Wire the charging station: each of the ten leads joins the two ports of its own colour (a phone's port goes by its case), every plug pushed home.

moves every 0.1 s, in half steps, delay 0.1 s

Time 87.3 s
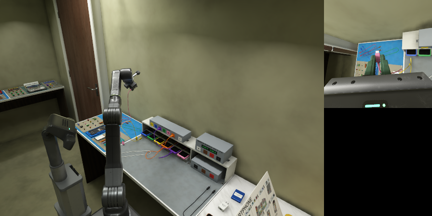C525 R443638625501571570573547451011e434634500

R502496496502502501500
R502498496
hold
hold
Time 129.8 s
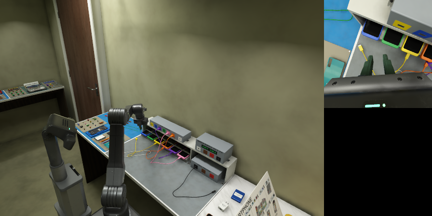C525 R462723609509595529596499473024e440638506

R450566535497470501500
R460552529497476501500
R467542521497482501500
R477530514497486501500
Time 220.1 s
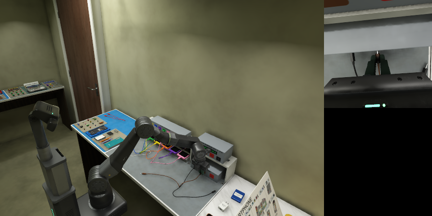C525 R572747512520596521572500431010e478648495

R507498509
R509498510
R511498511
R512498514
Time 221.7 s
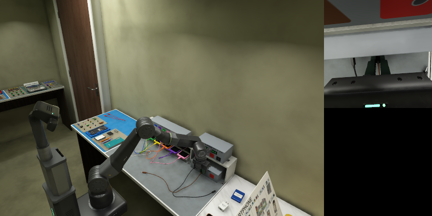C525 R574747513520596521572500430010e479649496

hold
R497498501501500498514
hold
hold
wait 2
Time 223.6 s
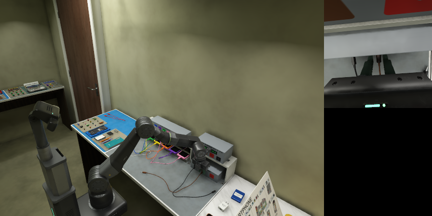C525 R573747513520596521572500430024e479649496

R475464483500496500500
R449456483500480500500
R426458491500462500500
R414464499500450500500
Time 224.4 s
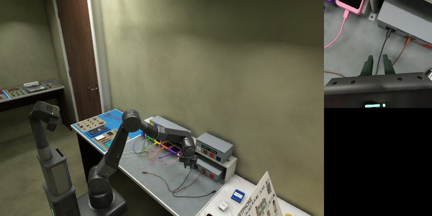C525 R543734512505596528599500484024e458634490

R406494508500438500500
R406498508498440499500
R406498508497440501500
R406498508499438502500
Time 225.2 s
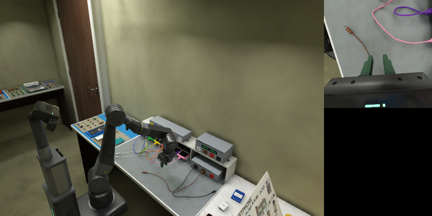C525 R505734515482596520574500567024e440626490

R408518507499440502500
R414524507499444502500
R423528507500450500500
R435524505501458498500
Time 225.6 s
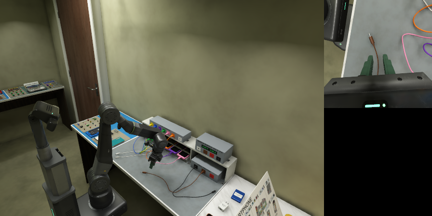C525 R485739516475596510538500592024e432624490

R448520504500466500500
R464514502500476500500
R476508501500484500500
R487504501
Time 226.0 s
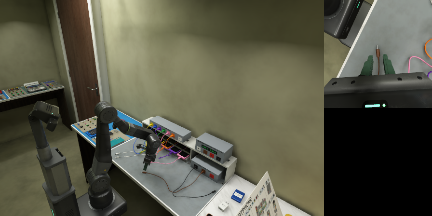C525 R475743517474597504515500599024e427623491

hold
hold
hold
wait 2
R502500501
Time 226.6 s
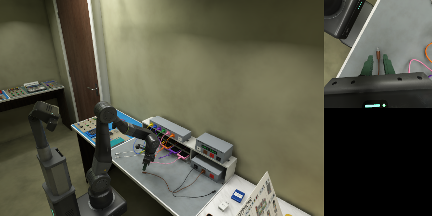C525 R474744517474596503514500599024e427623491

hold
hold
hold
R497514501
R497528501
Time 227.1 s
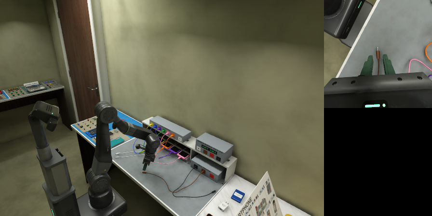C525 R474744517474596503514500599024e427623491

R498534499
R499534497501502498500
R498528499
R498520499
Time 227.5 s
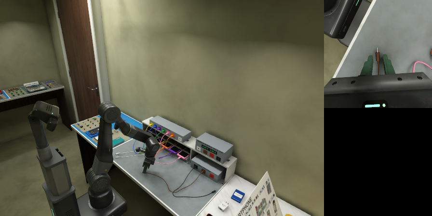C525 R474751517474597504514500599024e432624494

R498510499
hold
hold
R498500499500500500476
hold
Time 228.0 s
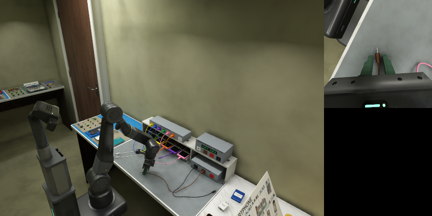C525 R474754517474597504515500599024e433625495

hold
R500498500
hold
hold
hold
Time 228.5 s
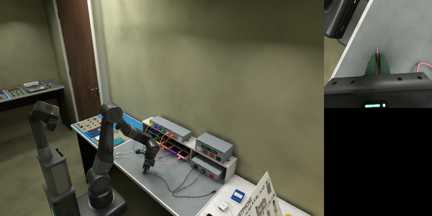C525 R474754517474597504515500599010e434625496

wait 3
R500480500
R504460500500504500500
R527452498500520500500
R554452496500536500500
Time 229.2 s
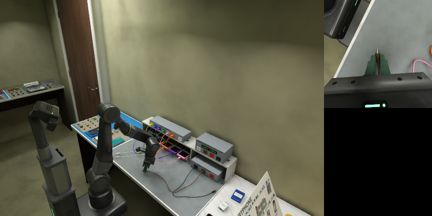C525 R475748517475597505518500598010e431624493

R571458495499548502500
R580466497499556502500
R584470496500558500500
R584468496500558500500
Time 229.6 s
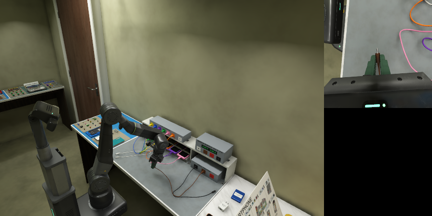C525 R492739517477596514554500584010e434624491

R581468497502558501500
R584470496503558499500
R584470496500558500500
R581468497500558500500
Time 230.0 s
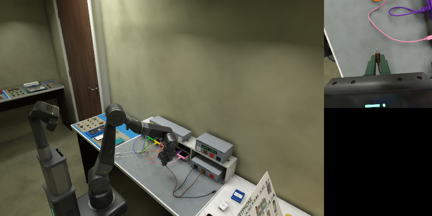C525 R513732516486596524588501548010e442627490

R581468497501558498500
R582468495501558498500
R584468496500558500500
R584468496500558500500
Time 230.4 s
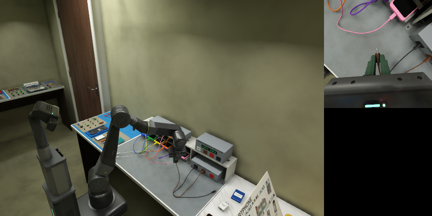C525 R532725515498596528600501505010e449629490

R581468497501558498500
R581468497501558498500
R582468495501558498500
R580468497503556499500
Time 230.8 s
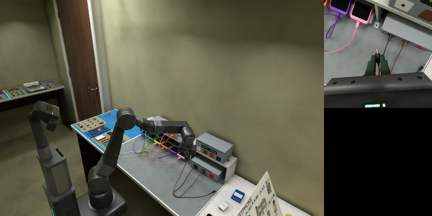C525 R548719515509596526594500466010e454632491

R576472499501552498500
R569480505501546498500
R559490518501530498500
R547500526501516498500
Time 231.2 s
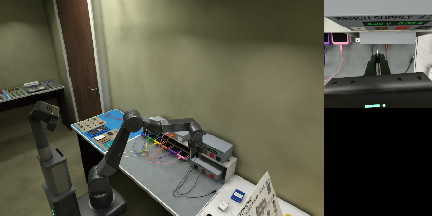C525 R565714515519596522575501434010e463637493

R531506524501508498500
R516506518
R507502509
hold
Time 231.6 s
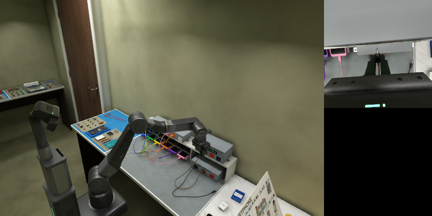C525 R572715520520596521572500430010e469641496

hold
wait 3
R496496500
hold
hold
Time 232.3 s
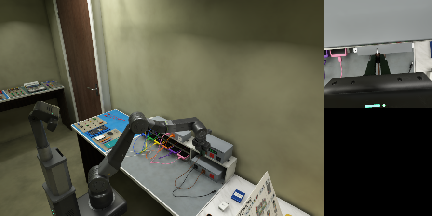C525 R572715520520596521572500431010e469641496

hold
R497498501
R498498504
R501498507497500501500
R505498509
R505498509
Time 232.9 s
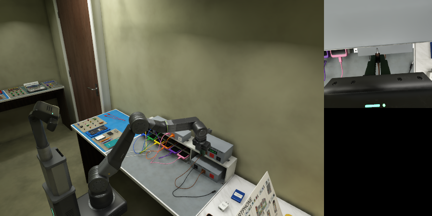C525 R573715521520596520572500431010e470642497

R506498507
R506498507
R505498509
R507498509
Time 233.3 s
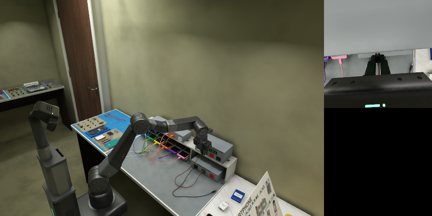C525 R574715523519596520572500431010e472643498

R508500512
R508500512
R510500513
R513500516503500497500
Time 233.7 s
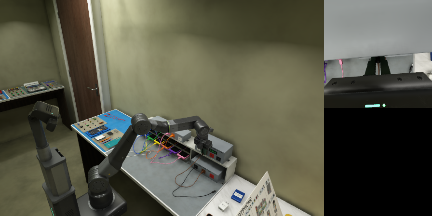C525 R575715523519596519572500431010e473645499

R515500517
R513500516
R499500502500500500500
R499500502502500496500
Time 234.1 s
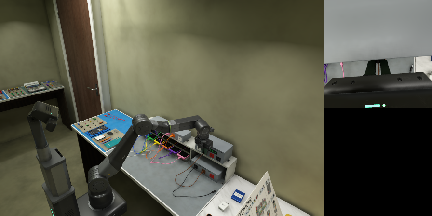C525 R576715524517597519572501431010e475646500

hold
R500500504
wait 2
R499500502503500497500
R497500501
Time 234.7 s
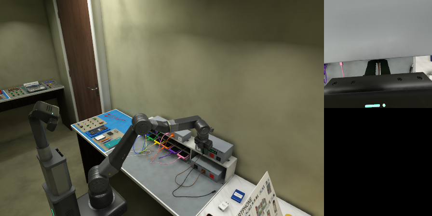C525 R576715524519596520572500430010e473645499

hold
R497500501501500498500
hold
hold
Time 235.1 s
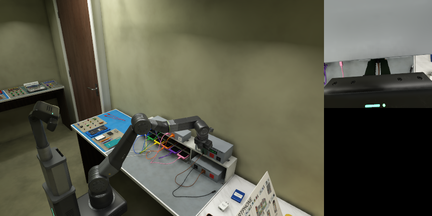C525 R576715524520596521572500430010e473645499

R497500501500500500514
hold
hold
hold
R496496498
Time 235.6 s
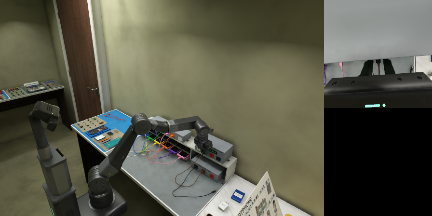C525 R576715524520596520572500430024e473645499

hold
hold
hold
R489482491
R476468485500498500500
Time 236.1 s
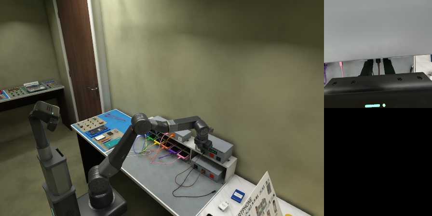C525 R575714524520596520572500430024e472644499

R450464496500490500500
R426472517500480500500
R406482538500470500500
R396494552500464500500
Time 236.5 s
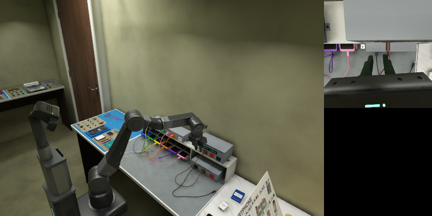C525 R563708525518596523579500439024e464638497

R392500556500464500500
R391500558500464500500
R391500558499462502500
R391500558499462502500
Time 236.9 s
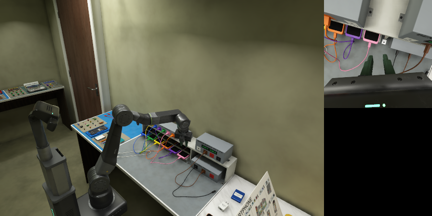C525 R536709539510596527594500467024e445629497

R392500556500462500500
R392500556500462500500
R392500556499462502500
R392500556499464502500
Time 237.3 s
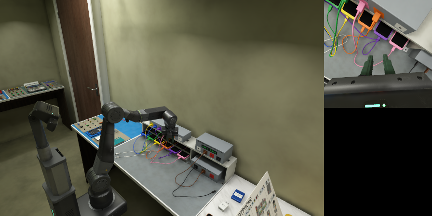C525 R515709551503596528600499492024e435625496

R392502556500464500500
R392504556500462500500
R394506557499462502500
R394510557499464502500
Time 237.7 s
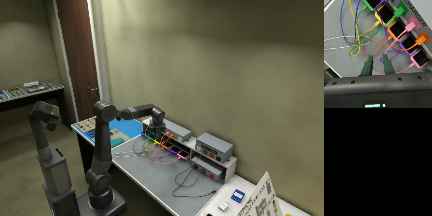C525 R492710563495596527598499520024e425623495

R394516557500464500500
R394520555500462500500
R396520556502462501500
R396522556501464503500
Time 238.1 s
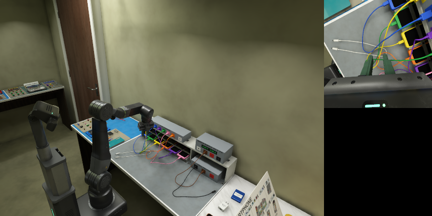C525 R468714576488596524588499547024e419623496

R396524556499464502500
R396528556500464500500
R397532554502464501500
R399536555502466501500
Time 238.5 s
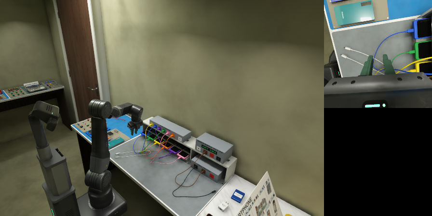C525 R445720589482597519572500570024e416624502

R401540556500466500500
R402540552500466500500
R411538547500468500500
R421532543502472501500
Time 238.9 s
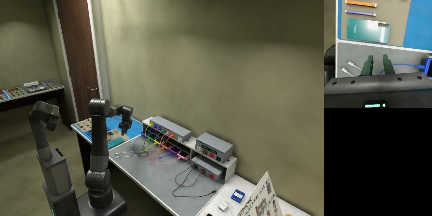C525 R423729600478597513551500586024e412627513

R435526536501476503500
R447522528501482503500
R462516519500488500500
R476508511500492500500
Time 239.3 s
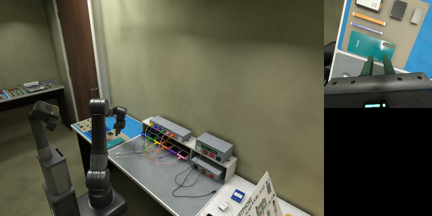C525 R409735608476597509536500593024e408630523

R490502504
R498500499502498501500
hold
hold
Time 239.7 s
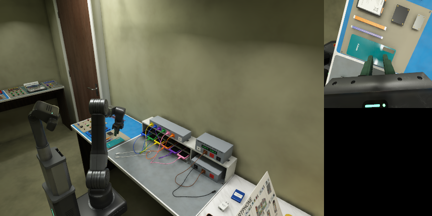C525 R407736609475596509533500594024e407631525

hold
hold
R502498496
R504498495
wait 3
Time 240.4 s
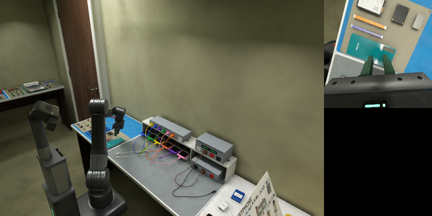C525 R407736609475596509533500594024e407631525

B500502500
B500508500
B499517500
B499527499
R497500501 B499537499
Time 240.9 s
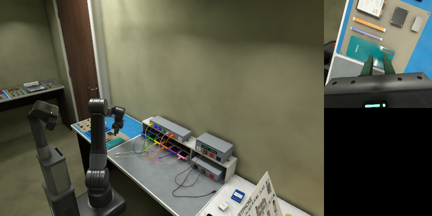C525 R405736611475596509533500594024e405631527

B499545500
B499551500
B499556499
B498561499
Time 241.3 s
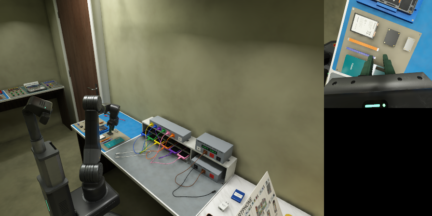C525 R391736624475596509533500594024e391631540

B498565500
B498567500
B499567499
B499566499
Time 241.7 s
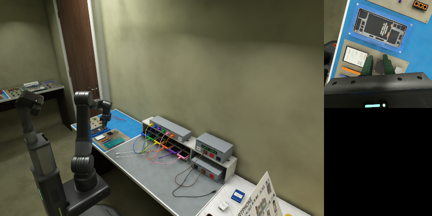C525 R370736644475596509533500594024e370631560

B498564499
B498560499
B499555500
B499549500
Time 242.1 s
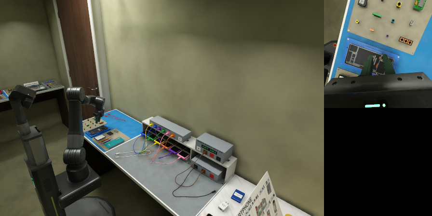C525 R349736663475597509533500594024e349631579

B499542500
B499534499
B499524499
B500515500
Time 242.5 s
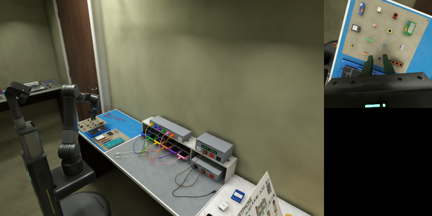C525 R335736676475597509533500594024e335631592

R502498496
hold
hold
hold
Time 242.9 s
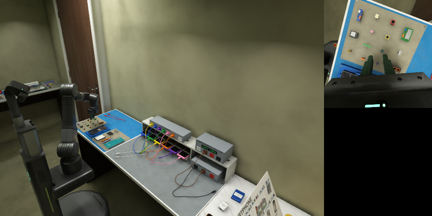C525 R333736679475596509533500594024e332631594

hold
hold
hold
R508500516
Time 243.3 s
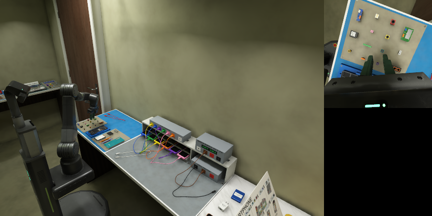C525 R333736679475596509533500594024e332631595

R517500542
R529502570
R538504591
R543506606
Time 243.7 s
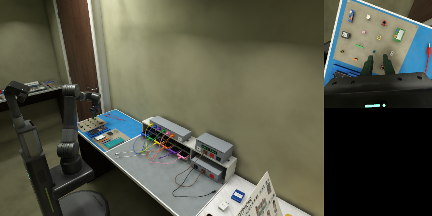C525 R336736688475597509533500594024e334636602

R545506612
R544512604
R537520593
R530522575
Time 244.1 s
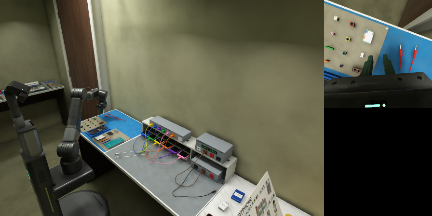C525 R346738712475597508533500594024e338651622

R524520557
R516516539
R511512526
hold
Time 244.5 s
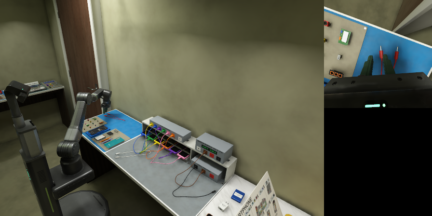C525 R351743726475597508533500594024e341664634

R502500501
hold
hold
R499510497500498500500
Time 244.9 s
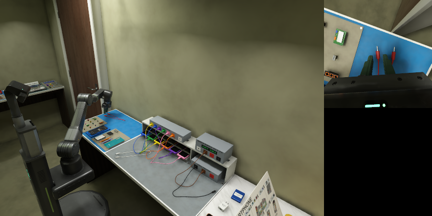C525 R352744728475596509533500594024e342666635

R499522497
R499532497
R499532497
R499526497
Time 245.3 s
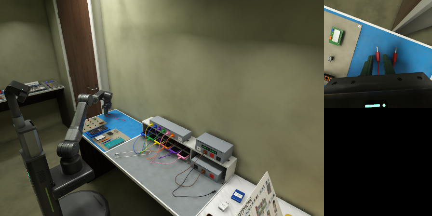C525 R351750728475596508533500595024e342668636

R499518497
R501508498501498498500
R501500498
R499496497500500500500
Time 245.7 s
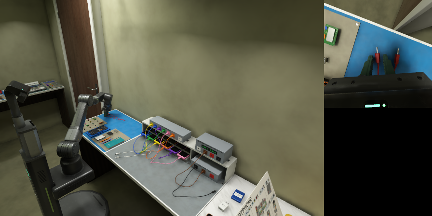C525 R351754728476597508532500595024e342669637

R499496497500502500476
R501498498
hold
hold
